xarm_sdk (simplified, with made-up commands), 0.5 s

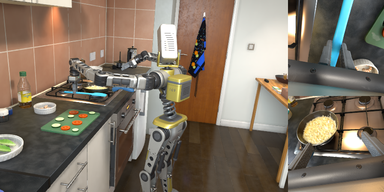R 488 -33 229, 65 55 -53, 64 -77 0, 110. L 520 432 103, 0 0 -100, -53 85 0, 18. Base. Camera -875 1533 618, 56 -78 -29, -80 -60 6
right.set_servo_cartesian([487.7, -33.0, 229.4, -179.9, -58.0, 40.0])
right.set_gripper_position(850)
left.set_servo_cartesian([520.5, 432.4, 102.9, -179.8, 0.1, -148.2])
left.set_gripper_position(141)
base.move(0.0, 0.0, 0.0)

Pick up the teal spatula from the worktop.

right.set_servo_cartesian([487.8, -33.1, 229.3, -179.9, -58.0, 40.0])
left.set_servo_cartesian([517.6, 439.0, 108.8, -179.9, 0.1, -141.7])
left.set_gripper_position(0)
